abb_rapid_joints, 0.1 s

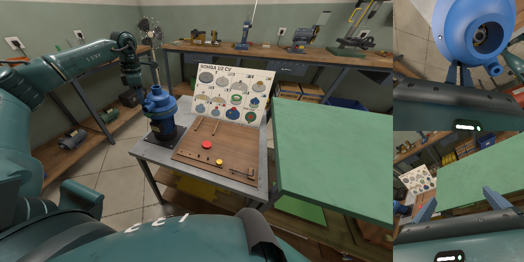R joints 104 120 -36 111 -63 93 10, 214 -502 483, 86 4 -50, -3 -99 -14, 110. L joints 102 62 -92 79 -86 100 -32, 497 422 211, -1 -1 -100, -76 -65 1, 9. Torso joints 321. Base. Head 20 42. Camera 107 29 494, 69 26 -68, 35 -94 0
T_ROB_R: MoveAbsJ [103.6,120.3,-36.0,111.1,-63.4,92.8,10.2], vmax, fine, tool0;
T_ROB_R: g_MoveTo 110.0;
T_ROB_L: MoveAbsJ [101.6,62.0,-91.6,79.1,-85.6,99.7,-32.0], vmax, fine, tool0;
T_ROB_L: g_MoveTo 9.0;
Set_torso [320.5];
Set_base [0.0,0.0,0.0];
Set_head [20.3,42.5];

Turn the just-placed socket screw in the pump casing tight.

T_ROB_R: MoveAbsJ [103.5,120.2,-35.8,111.0,-63.4,92.9,10.3], vmax, fine, tool0;
T_ROB_L: MoveAbsJ [102.7,61.5,-93.2,78.1,-85.3,99.0,-61.9], vmax, fine, tool0;
T_ROB_L: g_MoveTo 0.0;
Set_base [-0.1,0.3,0.0];
Set_head [20.2,42.4];
